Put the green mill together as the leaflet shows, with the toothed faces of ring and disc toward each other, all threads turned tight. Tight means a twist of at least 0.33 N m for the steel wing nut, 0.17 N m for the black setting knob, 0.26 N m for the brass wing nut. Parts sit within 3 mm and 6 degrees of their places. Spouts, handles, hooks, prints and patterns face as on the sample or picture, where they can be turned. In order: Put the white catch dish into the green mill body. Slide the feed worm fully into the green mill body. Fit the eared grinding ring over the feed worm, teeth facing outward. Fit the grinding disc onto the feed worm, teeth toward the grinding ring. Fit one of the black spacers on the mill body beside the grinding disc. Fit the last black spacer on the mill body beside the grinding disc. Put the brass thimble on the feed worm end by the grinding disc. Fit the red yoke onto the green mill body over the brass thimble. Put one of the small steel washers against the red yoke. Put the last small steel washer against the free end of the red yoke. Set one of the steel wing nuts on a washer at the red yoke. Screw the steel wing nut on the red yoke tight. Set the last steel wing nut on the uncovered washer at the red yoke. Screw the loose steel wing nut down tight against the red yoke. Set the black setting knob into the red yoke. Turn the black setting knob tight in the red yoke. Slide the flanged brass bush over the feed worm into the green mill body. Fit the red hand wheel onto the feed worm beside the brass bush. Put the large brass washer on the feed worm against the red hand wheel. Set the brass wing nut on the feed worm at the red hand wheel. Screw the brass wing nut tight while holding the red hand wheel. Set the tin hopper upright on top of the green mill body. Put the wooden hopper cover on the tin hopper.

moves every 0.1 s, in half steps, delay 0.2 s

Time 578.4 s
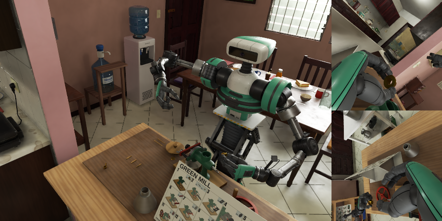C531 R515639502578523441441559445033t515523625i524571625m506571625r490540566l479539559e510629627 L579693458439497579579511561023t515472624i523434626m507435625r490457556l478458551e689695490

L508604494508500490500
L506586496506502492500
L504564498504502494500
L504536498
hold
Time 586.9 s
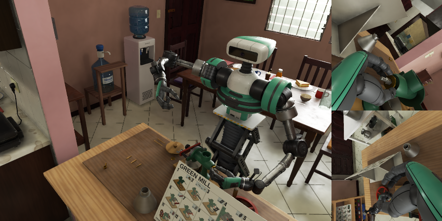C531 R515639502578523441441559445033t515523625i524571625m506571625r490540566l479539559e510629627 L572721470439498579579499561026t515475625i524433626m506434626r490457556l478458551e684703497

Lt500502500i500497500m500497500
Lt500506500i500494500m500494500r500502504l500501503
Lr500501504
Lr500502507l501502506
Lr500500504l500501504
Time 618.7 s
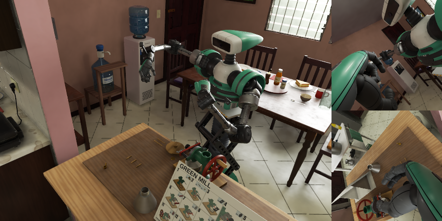C531 R482639576553523419426559468033t515523625i524571625m506571625r490540566l479539559e520629695 L552639529499573569488568428022t516479606i517427608m506456574r490460566l478461560e600680497

L478496509477526517500e475438481
L478498509477526517500e491426470
L478502509477526517500e502412466
L478508509477526515500e508406468
L476516509477526515500e507404476
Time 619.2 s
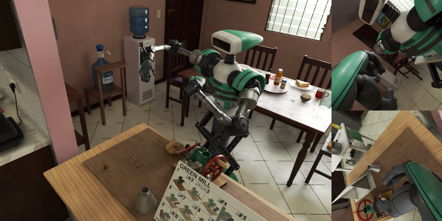C531 R482639576553523419426559468033t515523625i524571625m506571625r490540566l479539559e520629695 L546640531502586552461548422022t516479606i517427608m506456574r490460566l478461560e595662491

L472530507477526515500e503412486
L470556501479524513500e496440496
L468580498482522511500e490468502
L468600498484518507500e486498507
L468606496486516505500e484512509
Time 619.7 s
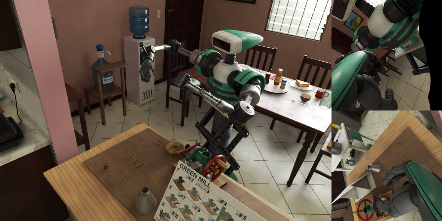C531 R482639576553523419426559468033t515523625i524571625m506571625r490540566l479539559e520629695 L539651531501594534439528426022t516479606i517427608m506456574r490460566l478461560e595644488

L470608493488514503500
L470608495488514503500e475522515
L470606495488514505500e475512515
L470606495488516505500e471498517
L470608495488516505500e471504519
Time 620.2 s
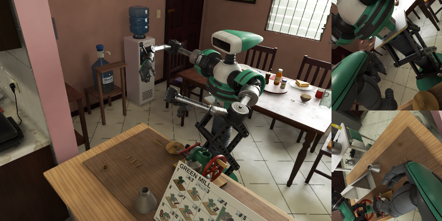C531 R482639576553523419426559468033t515523625i524571625m506571625r490540566l479539559e520629695 L530682529502597522428517433022t516479606i517427608m506456574r490460566l478461560e589648492

L470606495486514505500
L470608495486514505500
L470606495488514505500
L470608495488514505500
L470606495488516505500e460528546
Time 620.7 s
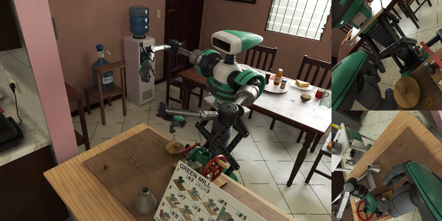C531 R482639576553523419426559468033t515523625i524571625m506571625r490540566l479539559e520629695 L523708527502599512420509441022t516479606i517427608m506456574r490460566l478461560e580654499

L470606495488516503500e457528556
L472602495488514505500e457530558
L476586497488512505500
L482564497490508504500
L490536498
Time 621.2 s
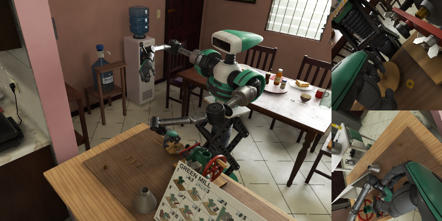C531 R482639576553523419426559468033t515523625i524571625m506571625r490540566l479539559e520629695 L516734525501600502412502452022t516479606i517427608m506456574r490460566l478461560e570662513

hold
hold
hold
L500498500500502500500
L500502500
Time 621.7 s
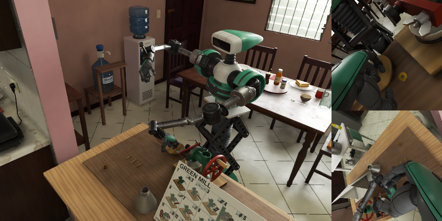C531 R482639576553523419426559468033t515523625i524571625m506571625r490540566l479539559e520629695 L515739525500600500412500453022t516479606i517427608m506456574r490460566l478461560e568664516

L508516498500500500500
L520532493
L528550489
L528560489500498500500
L518554493
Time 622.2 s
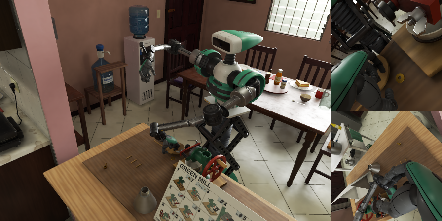C531 R482639576553523419426559468033t515523625i524571625m506571625r490540566l479539559e520629695 L518745524500600500411500454022t516479606i517427608m506456574r490460566l478461560e570667515

L508538498
L502520502
hold
hold
hold
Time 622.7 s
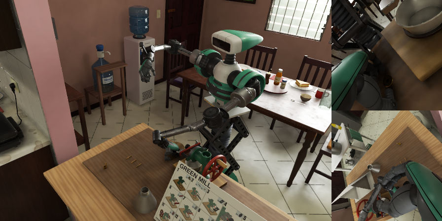C531 R482639576553523419426559468033t515523625i524571625m506571625r490540566l479539559e520629695 L520754523500600500412500453022t516479606i517427608m506456574r490460566l478461560e570671517

L500502498
hold
L500502500
hold
hold
Lt501495500i500505500
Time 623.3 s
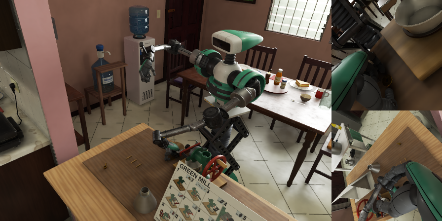C531 R482639576553523419426559468033t515523625i524571625m506571625r490540566l479539559e520629695 L520754523500600500412500453022t516479606i517427608m506456574r490460566l478461560e570671518

hold
Li500505500
Li500505500
Lt500499500i501505500
L500500500t500498500i501505500
Lt500497500i500505500
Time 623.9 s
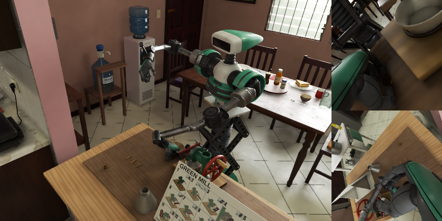C531 R482639576553523419426559468033t515523625i524571625m506571625r490540566l479539559e520629695 L520754523500600500412500453014t517474606i517433608m506456574r490460566l478461560e570671518

Lt500496500i500505500
Lt500501500i500501500
Lt500498499i500502499m500500499r500500499l501499499
Lt500497498i501503498m500500497r500500497l501500497
Lm500500497l501500497
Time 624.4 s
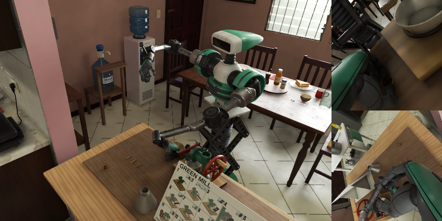C531 R482639576553523419426559468033t515523625i524571625m506571625r490540566l479539559e520629695 L520754523500600500412500453011t517473606i518437608m506457574r490460566l478461560e570671518

Lt500496498i501505498m500500497r500500497l501500497
Lm500500497r500500497l501500497
Lm500500497
Lm500500497r500500497l500500498
hold
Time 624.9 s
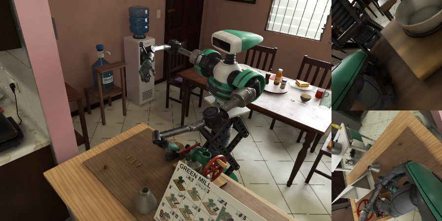C531 R482639576553523419426559468033t515523625i524571625m506571625r490540566l479539559e520629695 L520754523500600500412500453010t518471607i518436608m506456569r491460562l480461555e570671518

L500496500m500500497r499499498l500499499
L500488500
L500480500
L500476500t499498499m500499499r500499498l500499499
L500474500
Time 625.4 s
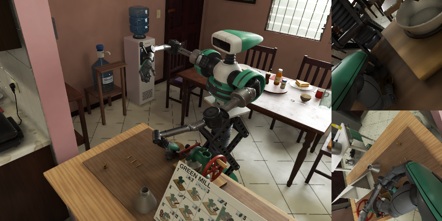C531 R482639576553523419426559468033t515523625i524571625m506571625r490540566l479539559e520629695 L520752523500600500412500453010t518471606i518436608m506456565r490459559l479460553e571670516

L500470500
L502464500e505478480
L502458500e505474478
L500464500
L502482500
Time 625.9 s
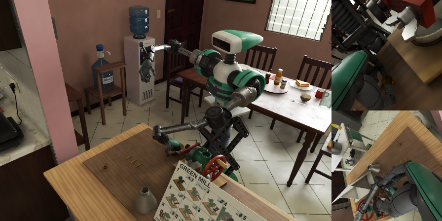C531 R482639576553523419426559468033t515523625i524571625m506571625r490540566l479539559e520629695 L520744523500600500412500453010t518471607i518436608m506455564r490458557l479459552e572666511

hold
L500500500
hold
hold
hold
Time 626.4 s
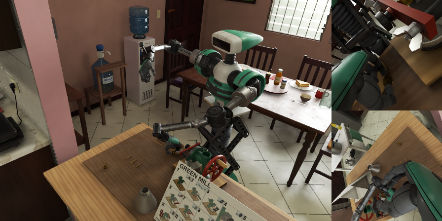C531 R482639576553523419426559468033t515523625i524571625m506571625r490540566l479539559e520629695 L520742523500600500412500453010t518471607i518436608m506455564r490458557l479459552e573665510

L518490509
L539478518
L561464527
L578458534
L588452540e563480441
L590450542e562478449
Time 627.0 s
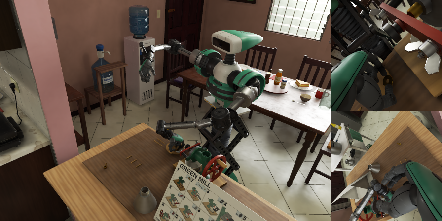C531 R482639576553523419426559468033t515523625i524571625m506571625r490540566l479539559e520629695 L531735528499600500412499453010t518471607i518436608m506455564r490458557l479459552e583663499

L590450542e558480457
L590450542e554482465
L588452540e551484472
L584454538e545484478
L570462533
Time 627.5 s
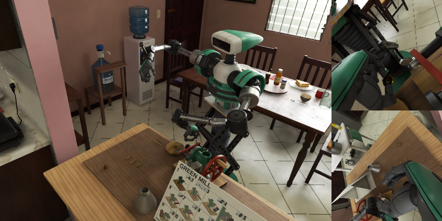C531 R482639576553522419426559468033t515523625i524571625m506571625r490540566l479539559e520629695 L554723539499600500412499453010t518471607i518436608m506455564r490458557l479459552e598657488

L551472524t498497498r500499500
L527484513
hold
hold
hold
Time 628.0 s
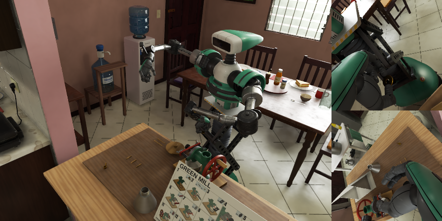C531 R482639576553523419426559468033t515523625i524571625m506571625r490540566l479539559e520629695 L566716545500600500412500453010t517471607i518436608m506455564r490458557l479459552e605655485

hold
hold
B500501504
B500506517
B499512534
B499519551
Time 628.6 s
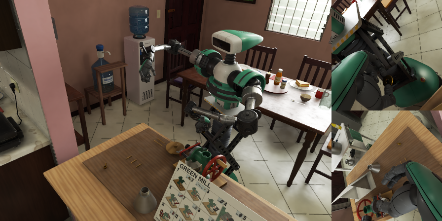C531 R483639575554522419426559467033t515523625i524571625m506571625r490540566l479539559e519629693 L566717544500600500412500452010t517471607i518436608m506455564r490458557l479459552e607655485

B498523562
B498525568
L504500498 B497524567
B498522561
B499517549
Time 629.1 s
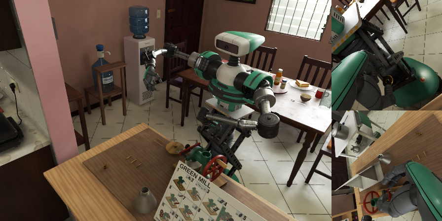C531 R500639537571523433436559452033t515523625i524571625m506571625r490540566l479539559e508629663 L588717526500600500425500434010t517471607i518436608m506455564r490458557l479459552e639655478

B499511533
B500506515
B506509503
B515520499
B523532499
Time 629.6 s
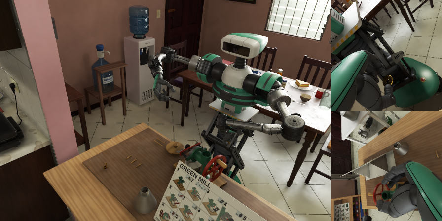C531 R510639522577523441441559445033t515523625i524571625m506571625r490540566l479539559e506629646 L599716520500600500432500426010t517471607i518436608m506455564r490458557l479459552e655655476

B527538499
B525535500
B518525500
B507511500
hold
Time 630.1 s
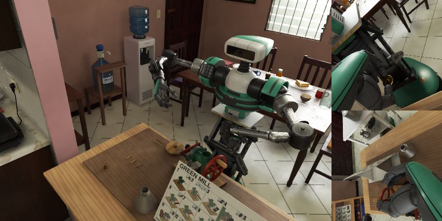C531 R514639498577524441441560446033t515523625i524571625m506571625r490540566l479539559e509629627 L603717497500600501432501426010t517471607i518436608m506455564r490458557l479459552e658655457

hold
hold
hold
hold
hold
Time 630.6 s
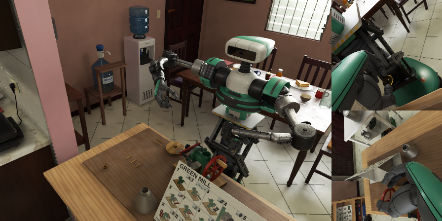C531 R513638504577522440441559445033t515523625i524571625m506571625r490540566l479539559e509629627 L602716501500600500432500426010t517471607i518436608m506455564r490458557l479459552e658655457

hold
hold
hold
hold
L500498494506494498500
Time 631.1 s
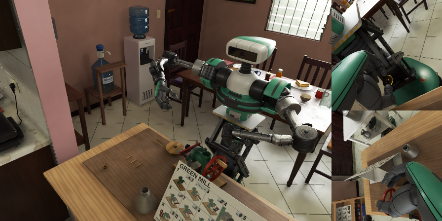C531 R513639502577522441441559445033t515523625i524571625m506571625r490540566l479539559e509629627 L602716500500600500432500426010t517471607i518436608m506455564r490458557l479459552e658655456

L500496492512488493500
L500494490518482491500
L499492488522478489500
L501492486525474487500
L501494486525474485500
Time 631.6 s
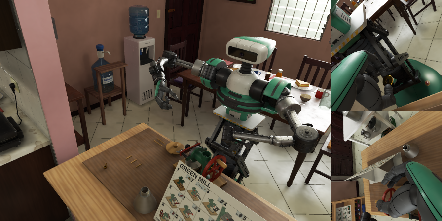C531 R513639501577523441441559445033t515523625i524571625m506571625r490540566l479539559e509629627 L602715498505599512442512420010t517471607i518436608m506455564r490458557l479459552e661656457

L501494484525474485500
L501494484525472485500
L501494486525472487500
L501494488525474487500
L501494486525474487500
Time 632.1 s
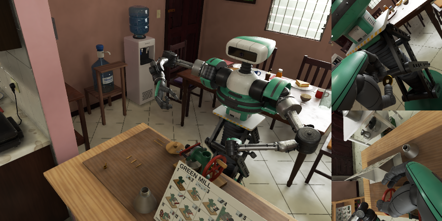C531 R513639501577523441441559445033t515523625i524571625m506571625r490540566l479539559e509629627 L603714495511593534463536414010t517471607i518436608m506455564r490458557l479459552e664659457

L501494486525474485500
L501494486525474487500e514504503
L501496486525474487500e512504503
L503496486525474487500
L503498488525474485500
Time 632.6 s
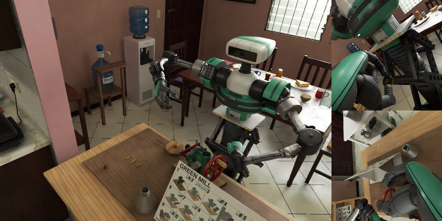C531 R513639501577523441441559445033t515523625i524571625m506571625r490540566l479539559e509629627 L603712493511581557489558419010t517471607i518436608m506455564r490458557l479459552e668661458

L503500488525472485500
L503500488525472487500
L503500488525474487500
L503500488525474487500
L505502488525474485500e525524513
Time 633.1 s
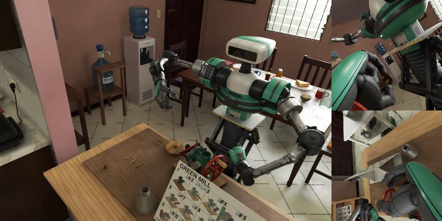C531 R513639501577523441441559445033t515523625i524571625m506571625r490540566l479539559e509629627 L603711490504565576515575436010t517471607i518436608m506455564r490458557l479459552e672664460

L503502488525474487500e531540523
L506502490527474487500e538552532
L506502490527472487500e540554540
L505504488525472485500e540552544
L506504490525474485500e538550546
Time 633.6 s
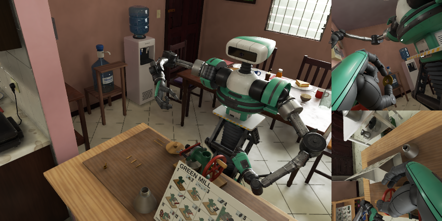C531 R513639501577523441441559445033t515523625i524571625m506571625r490540566l479539559e509629627 L604710487490543590540584464010t517471607i518436608m506455564r490458557l479459552e680674467

L506506490525474487500e536546546
L506506490525472487500e536542548
L506504490525472487500e534536550
L506504492527474487500e532534553
L504506492527474487500e530532553
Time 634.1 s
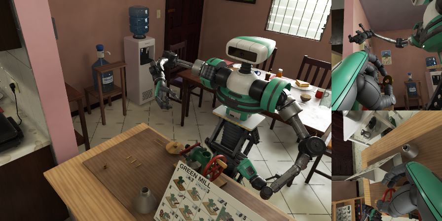C531 R513639501577523441441559445033t515523625i524571625m506571625r490540566l479539559e509629627 L605711484474527593555583491010t517471607i518436608m506455564r490458557l479459552e690685479

L504508490525472487500e531528555
L499506486525472487500e526524553
L495508482525474485500e518524551
L483512477525474485500e504532550
L468514467525474487500e486540547
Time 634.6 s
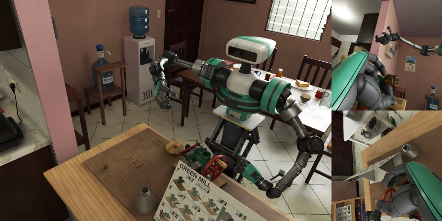C531 R513639501577523441441559445033t515523625i524571625m506571625r490540566l479539559e509629627 L604712481452509587563573527010t517471607i518436608m506455564r490458557l479459552e696692492

L444518455518482491500e447552530
L421520442510490496500e406558510
L411522436e379550492
L411522438e375534484
L428516451e395516479
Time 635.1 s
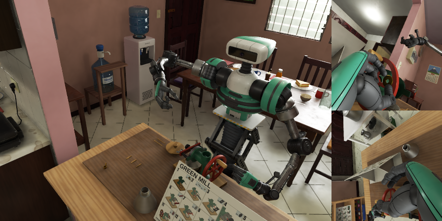C531 R514639502577523441441559445033t515523625i524571625m506571625r490540566l479539559e509629627 L589717468441501580562563546010t517471607i518436608m506455564r490458557l479459552e680705498

L448512466e427502479
L473506483
L492502494
hold
hold
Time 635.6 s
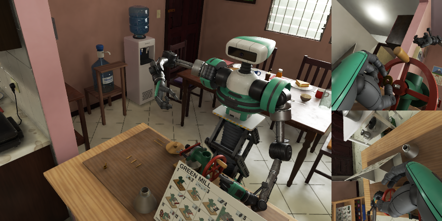C531 R513639501577523441441559445033t515523625i524571625m506571625r490540566l479539559e509629627 L577720460441501580563563545010t517471607i518436608m506455564r490458557l479459552e663707494

hold
hold
L500500498
hold
hold
hold
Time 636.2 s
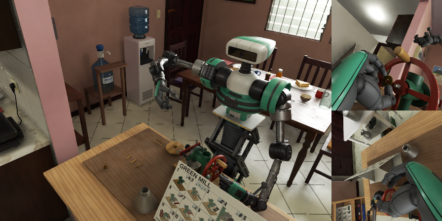C531 R513639501577523441441559445033t515523625i524571625m506571625r490540566l479539559e509629627 L577720459440501580562563545010t517471607i518436608m506455564r490458557l479459552e663706493

L496500510
L493502520502500498500
L493502526
L493502524502498498500
L495502514
hold
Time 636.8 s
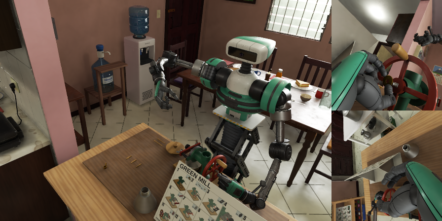C531 R513639501577523441441559445033t515523625i524571625m506571625r490540566l479539559e509629627 L575720464440501580563562546010t517471607i518436608m506455564r490458557l479459552e664708497

L500500500
hold
hold
L498498504
L496498508502500502500
L496500508
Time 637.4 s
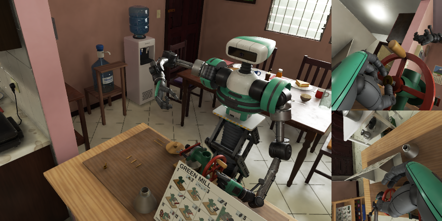C531 R513639501577523441441559445033t515523625i524571625m506571625r490540566l479539559e509629627 L575721465440501580563562547010t517471607i518436608m506455564r490458557l479459552e665708498

L496500506
hold
hold
hold
L496498506
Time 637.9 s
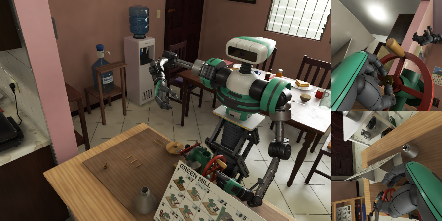C531 R513639501577523441441559445033t515523625i524571625m506571625r490540566l479539559e509629627 L574721466440500580562562547010t517471607i518436608m506455564r490458557l479459552e664709499

L492500510
L493500512
L494500508
hold
hold
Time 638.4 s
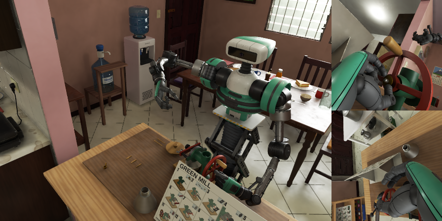C531 R513639502577523441441559445033t515523625i524571625m506571625r490540566l479539559e509629627 L573721468440500580562562547010t517471607i518436608m506455564r490458557l479459552e664709500

L500498500
hold
Lt500498498i500504498
Lt500499500i500501500
L500500500t500501500i500499500
Lt500502500
Lt500503500i500497500
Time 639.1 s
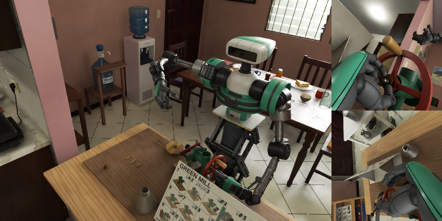C531 R513639501577523441441559445033t515523625i524571625m506571625r490540566l479539559e509629627 L573721468440500580562562547010t517471607i517436608m506455564r490458557l479459552e664709500

Lt499507501i499493500m500501504r500500502l500501502
Lt499508500i499491500m500501507r500500504l500501503
Li499493499m500501507
Lt500502499m500500505r500502506
Lm500500503r500502504l500500502
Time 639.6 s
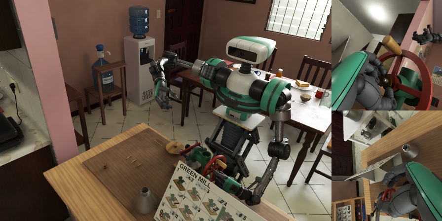C531 R513639501577523441441559445033t515523625i524571625m506571625r490540566l479539559e509629627 L573721468440500580562562547022t516479607i517428608m506457569r490458560l478460555e664709500

Lm500500502r500502503
Lr500500502
Lm500500501l500500502
hold
hold
L511500485l501500501
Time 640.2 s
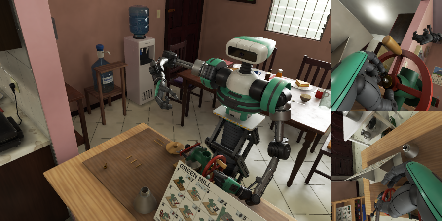C531 R513639501577523441441559445033t515523625i524571625m506571625r490540566l479539559e509629627 L573721468440500580562562547024t516480606i516426608m506457574r490460566l478460558e664709500

L525498469
L534498454
L538498448l500501501
L539494444498500498500
L536486446498498498500
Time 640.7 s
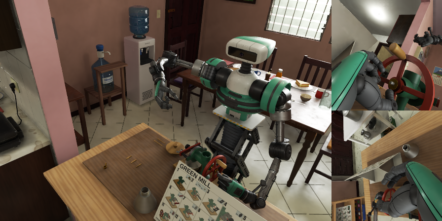C531 R513639501577523441441559445033t515523625i524571625m506571625r490540566l479539559e509629627 L580720459440500580562562547024t516480606i516426607m506457574r490460566l479461559e664707495

L522462455496494496500e525484477
L508444466492490494500
L501456482494492494500
L502482494
L500496500500500500500
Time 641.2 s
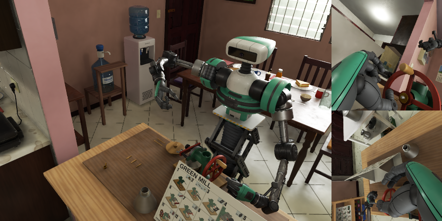C531 R513639501577523441441559445033t515523625i524571625m506571625r490540566l479539559e509629627 L584712449436506576562562548024t516480606i516426607m506457574r490460566l479461560e670704491

hold
hold
Lt501502504i500497506m500500504
Lt501509513i501487515m499495523
L500500500t502520517i503476516m498471544
